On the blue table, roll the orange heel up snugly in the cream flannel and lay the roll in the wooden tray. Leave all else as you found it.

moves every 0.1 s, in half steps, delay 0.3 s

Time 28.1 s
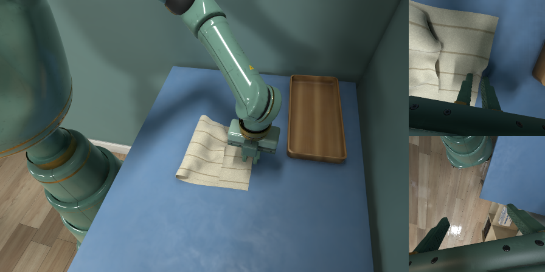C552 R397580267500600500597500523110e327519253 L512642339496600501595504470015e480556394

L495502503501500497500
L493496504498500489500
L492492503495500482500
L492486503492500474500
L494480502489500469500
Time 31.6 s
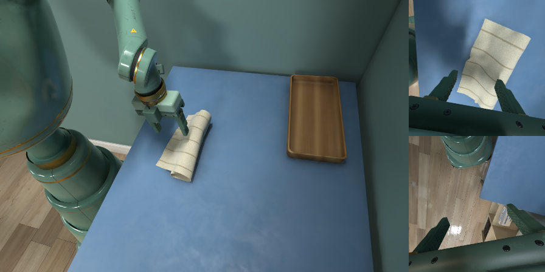C552 R398580267500600500597500523110e327519253 L464627355511599497595489471072e439548422

hold
hold
hold
L510522501500502500503
L519544497500502500497
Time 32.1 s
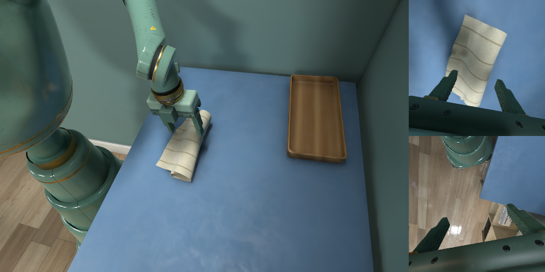C552 R398580267500600500597500523110e327519253 L471625353510599497595489471072e445549421

L518552495
L512548497500500500494
L506542498
L503536501
L500522500
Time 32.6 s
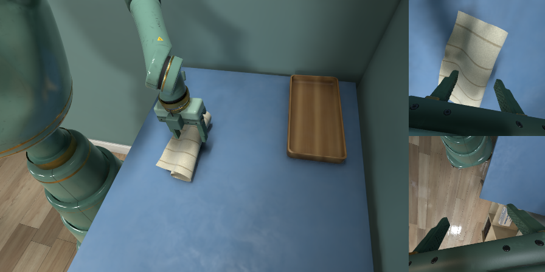C552 R398580267500600500597500523110e327519253 L474633353510599497595490470069e448552418

L500508500
hold
L500500500
L500500500500500500460
L500500500500500500460
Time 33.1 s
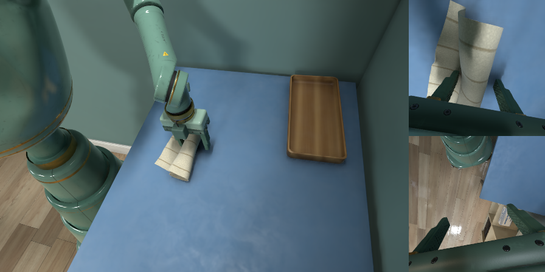C552 R398580267500600500597500523110e327519253 L475641353510599497595490470066e448555415

L500500500500500500460
L500502500500500500490
L500500500500500500490
L499496498500500500490
L500498500499500498490
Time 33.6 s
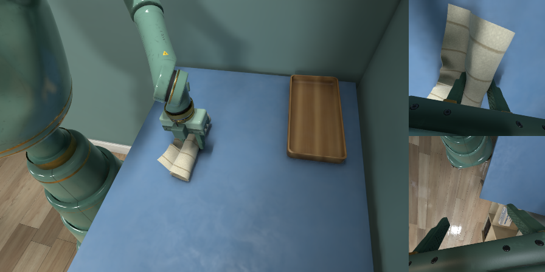C552 R397580267500600500597500523110e327519253 L475640353509600497595490470034e448555416

hold
L500498500500500500500
L500498500
hold
hold
